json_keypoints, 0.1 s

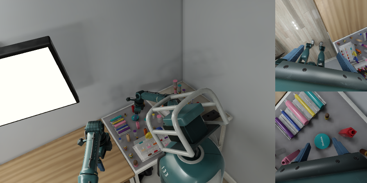R 444 -664 41, 31 6 -95, 17 -99 -1, 73. L 415 -38 385, 0 0 -100, 0 -100 0, 110. Base. Camera 40 519 1253, 23 -75 -62, -97 -19 -13
{"right": {"points": [406.7, -671.3, 154.8, 436.5, -618.0, 41.6, 452.0, -709.5, 40.6]}, "left": {"points": [414.9, -38.1, 505.3, 415.0, -103.1, 385.4, 414.8, 26.9, 385.3]}, "base": [0.0, 0.0, 0.000]}

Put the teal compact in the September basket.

{"right": {"points": [405.6, -672.1, 152.8, 435.2, -618.9, 39.4, 450.8, -710.5, 38.6]}, "left": {"points": [414.9, -38.2, 505.3, 414.9, -103.2, 385.3, 414.8, 26.8, 385.3]}, "base": [0.1, -0.2, 0.000]}
